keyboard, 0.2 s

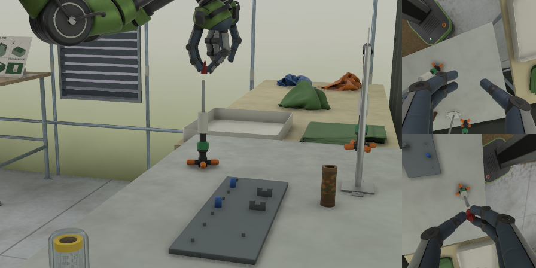R 12 132 1305, -13 99 5, -94 -14 32, 6, tips 0 -12 146, 12 10 146, -12 11 147. L 63 126 1487, -1 100 -4, 65 4 76, 40, tips 0 29 145, 12 -28 146, -12 -27 147. Base. Camera 380, 0 22 97, 100 -1 0

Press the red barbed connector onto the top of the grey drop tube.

R> x6
